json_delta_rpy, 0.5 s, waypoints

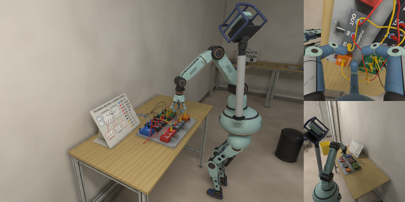R 344 361 979, 0 0 -100, 99 -15 0, 33, tips 0 -24 133, 21 12 133, -21 12 133. Base. Camera -214 1653 1661, 49 -78 -39, -85 -53 0

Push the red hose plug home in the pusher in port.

{"arm": {"position": {"x": -7.3, "y": -14.0, "z": 83.2}, "grip": 0.62, "thumb": {"thumb_x": 0.0, "thumb_y": -26.6, "thumb_z": 13.3}, "index": {"index_x": 24.8, "index_y": 14.5, "index_z": 14.2}, "middle": {"middle_x": -24.3, "middle_y": 14.1, "middle_z": 14.1}}}
